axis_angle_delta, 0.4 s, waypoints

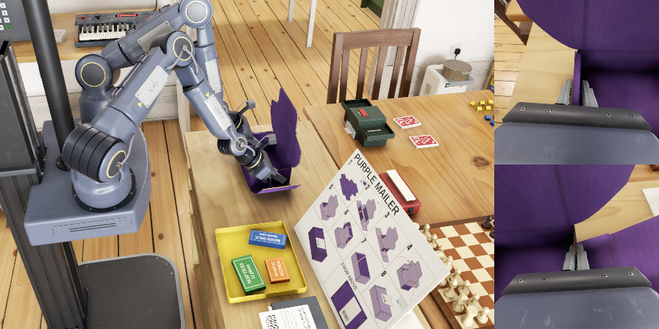R 575 -24 790, 71 2 -70, 3 -100 0, 2. L 549 176 791, 68 9 -73, 1 -99 -11, 20. Base. Camera 189 -1142 1764, 19 76 -62, 98 -21 3

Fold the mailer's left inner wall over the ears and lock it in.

right position: -0.1 -0.1 0.0; rotation: -0.47 -0.88 -0.08 0.5; gripper: 1.4
left position: 0.1 -0.1 -1.2; rotation: 0.28 -0.87 0.40 2.2
base: 0.0 0.0 0.0
